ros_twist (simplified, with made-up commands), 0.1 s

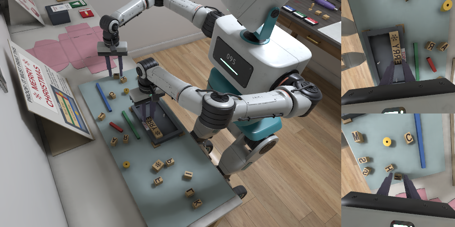R 454 -417 843, 0 0 -100, 93 -36 0, 40. L 427 -93 846, 0 0 -100, 100 5 0, 27. Base. Camera 692 503 1626, -35 -56 -75, -88 47 7

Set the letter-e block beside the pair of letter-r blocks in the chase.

right_twist: {linear: {x: 0.000, y: 0.000, z: -0.022}, angular: {x: 0.00, y: 0.00, z: 0.00}}
right_gripper: {position: 0.040}
left_twist: {linear: {x: 0.005, y: 0.010, z: -0.003}, angular: {x: 0.00, y: 0.00, z: 0.00}}
left_gripper: {position: 0.023}
cmd_vel: {linear: {x: 0.000, y: 0.000}, angular: {z: 0.00}}
